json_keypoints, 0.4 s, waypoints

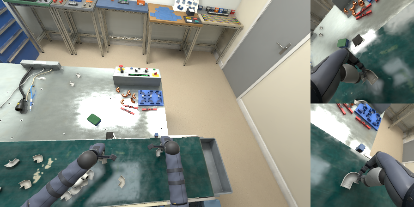R 706 -365 176, -23 0 -97, 97 -7 -23, 0, tips 15 40 125, 17 53 126, 6 44 68, -10 41 61, -21 40 55. L 665 -8 175, -22 2 -97, -97 -3 22, 0, tips 15 -41 124, 17 -53 126, 6 -44 69, -10 -41 61, -22 -40 55. Base. Camera 492 -205 1011, 55 -13 -83, -4 -99 13
{"right": {"points": [733.3, -364.7, 292.5, 696.4, -364.3, 177.9, 715.8, -365.7, 173.4], "thumb": [15.3, 40.5, 124.6], "index": [16.5, 53.1, 125.7], "middle": [6.4, 43.6, 68.4], "ring": [-9.8, 41.0, 60.7], "little": [-21.3, 40.3, 54.9]}, "left": {"points": [691.7, -9.5, 292.1, 655.2, -7.8, 177.4, 674.7, -7.3, 172.9], "thumb": [14.9, -40.8, 124.4], "index": [16.6, -53.5, 125.9], "middle": [6.3, -43.7, 68.7], "ring": [-9.7, -40.9, 61.1], "little": [-21.7, -40.2, 55.3]}, "base": [0.0, 0.0, 0.000]}

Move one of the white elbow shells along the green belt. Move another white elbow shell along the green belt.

{"right": {"points": [733.4, -364.3, 289.4, 696.8, -364.1, 174.7, 716.2, -365.5, 170.2], "thumb": [16.1, 46.1, 123.0], "index": [17.0, 47.9, 124.2], "middle": [6.4, 43.6, 68.6], "ring": [-9.9, 41.2, 60.5], "little": [-20.9, 40.3, 54.8]}, "left": {"points": [691.3, -9.7, 288.8, 654.9, -8.4, 174.0, 674.4, -7.7, 169.6], "thumb": [15.6, -46.3, 122.8], "index": [17.2, -47.9, 123.8], "middle": [6.2, -43.7, 69.4], "ring": [-9.8, -40.6, 61.7], "little": [-21.0, -39.8, 55.4]}}
